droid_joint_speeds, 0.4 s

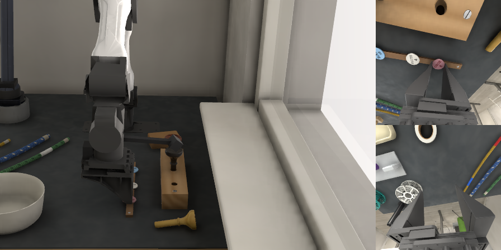R joints 0 24 74 81 89 1, 399 -296 127, 2 1 -100, 2 100 1, 75. L joints 1 25 97 58 88 -90, 431 333 18, 0 -4 -100, 100 0 0, 27. Camera 1426 370 628, -91 7 -41, 6 100 4

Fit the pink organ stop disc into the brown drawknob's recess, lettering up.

[0.00, 0.00, 0.00, 0.00, 0.00, 0.00, 0.00, -0.05, -0.01, -0.31, 0.22, 0.00, 0.62, 0.78]
